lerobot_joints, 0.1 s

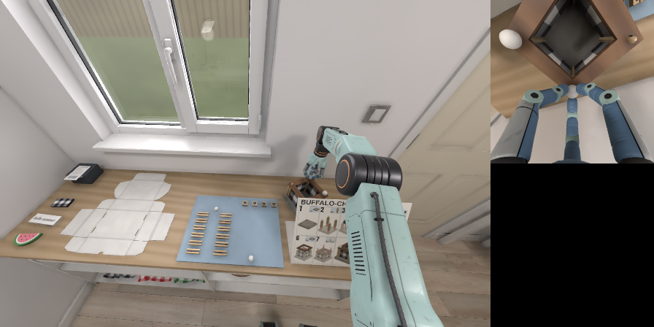R joints 8 58 48 1 67 -49, 659 -96 153, 0 0 -100, 76 65 0, 16, tips 0 -15 148, 14 8 148, -15 9 148. Torso joints 284. Base. Camera 54 215 790, 73 5 -69, 6 -100 0
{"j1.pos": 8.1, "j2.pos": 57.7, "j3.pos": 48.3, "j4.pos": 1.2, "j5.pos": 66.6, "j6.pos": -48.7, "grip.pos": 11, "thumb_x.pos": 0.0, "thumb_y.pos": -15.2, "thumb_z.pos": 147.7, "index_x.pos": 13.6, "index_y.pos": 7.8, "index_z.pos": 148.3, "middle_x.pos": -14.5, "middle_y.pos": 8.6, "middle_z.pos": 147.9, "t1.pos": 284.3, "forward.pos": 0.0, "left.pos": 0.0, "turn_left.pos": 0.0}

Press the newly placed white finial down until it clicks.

{"j1.pos": 8.1, "j2.pos": 57.7, "j3.pos": 48.2, "j4.pos": 1.2, "j5.pos": 66.6, "j6.pos": -48.7, "grip.pos": 0, "thumb_x.pos": 0.0, "thumb_y.pos": 5.3, "thumb_z.pos": 134.2, "index_x.pos": -13.8, "index_y.pos": -7.7, "index_z.pos": 126.2, "middle_x.pos": 12.4, "middle_y.pos": -6.8, "middle_z.pos": 126.8, "t1.pos": 284.2, "forward.pos": -0.2, "left.pos": 0.2, "turn_left.pos": 0.0}
